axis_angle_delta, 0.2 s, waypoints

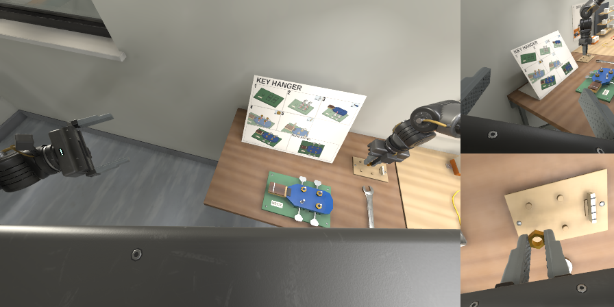R 468 -576 66, 0 0 -100, -28 -96 0, 18. L 380 295 356, 47 -88 -7, -83 -41 -39, 110. Base. Camera 117 0 743, 50 0 -87, 1 -100 0

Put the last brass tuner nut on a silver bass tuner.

right position: -0.7 1.3 3.7; rotation: 0.00 0.00 1.00 6.5; gripper: 0.0
left position: 0.0 0.1 0.0
base: 0.0 0.0 0.0
